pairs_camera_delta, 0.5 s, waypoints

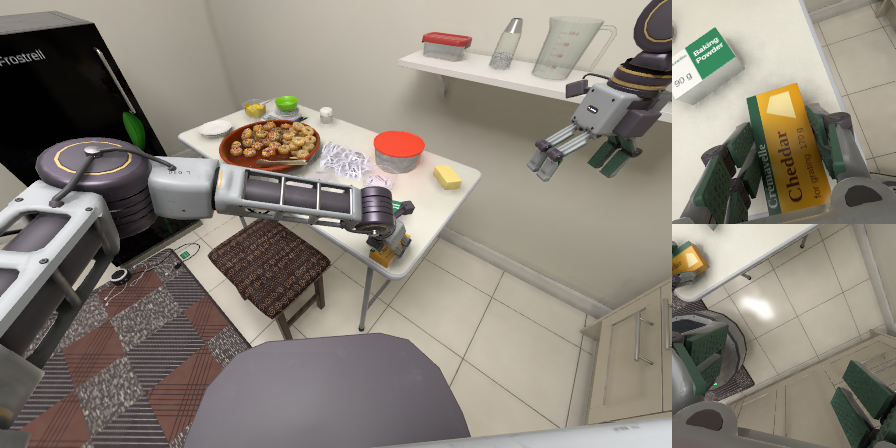R 439 -99 482, 1 69 72, 100 -6 5, 112. L 148 49 687, 33 32 89, 76 47 -45, 58. Camera 565, -1 -69 -72

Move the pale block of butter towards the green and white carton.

R: position x=+0 y=+0 z=+0 | L: position x=+0 y=+1 z=+1 rotation rx=-0.6 ry=+0.4 rz=-0.3 grip=+20
